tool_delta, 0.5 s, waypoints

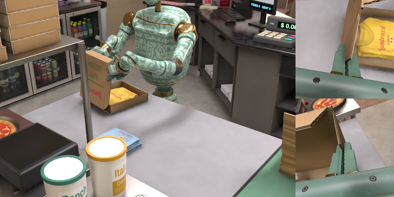R -361 725 2020, -70 39 -60, -65 1 76, 2. L -213 734 1783, -57 66 48, 76 20 62, 2. Base. Camera 1810, -1 43 90, 100 1 0

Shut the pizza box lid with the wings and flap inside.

R499500500500500502498 L500511501524500481498
